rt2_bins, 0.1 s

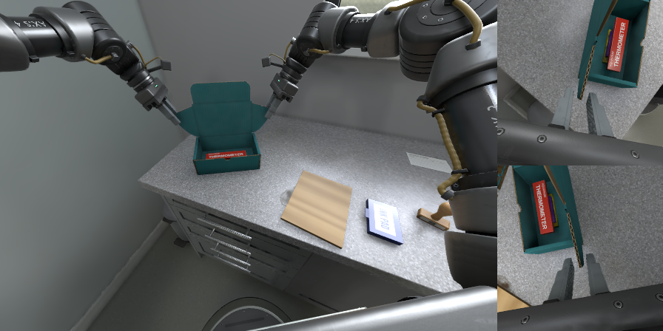R 668 -157 148, -2 46 -89, 100 1 -2, 20. L 671 157 148, -2 -45 -89, -100 1 2, 21. Base. Head -8 44. Camera 131 -11 424, 71 -10 -70, -14 -99 0

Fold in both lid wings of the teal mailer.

0 128 129 127 128 128 128 226 128 127 127 128 128 128 223 128 128 128 128 128
